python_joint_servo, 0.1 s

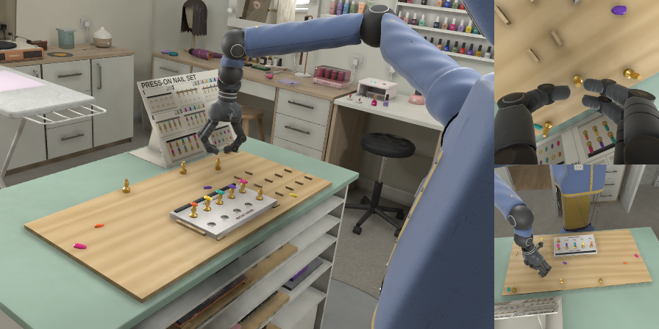R joints 115 49 -124 90 -72 17 82, 825 -446 874, 3 5 -100, 69 72 5, 19, tips 0 -22 158, 15 20 160, -15 20 160. Torso joints 571. Base. Camera 88 861 1443, 41 -83 -37, -88 -47 9
arm.servo_j([2.009, 0.863, -2.167, 1.572, -1.262, 0.296, 1.436])
arm.gripper.move(0.019)
arm.move_thumb(0.000, -0.022, 0.158)
arm.move_index(0.015, 0.020, 0.160)
arm.move_middle(-0.015, 0.020, 0.160)
torso.move(0.571)
base.move(0.000, 0.000, 0.000)

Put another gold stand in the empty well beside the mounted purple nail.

arm.servo_j([2.006, 0.863, -2.173, 1.579, -1.249, 0.282, 1.444])
arm.move_middle(-0.015, 0.020, 0.161)
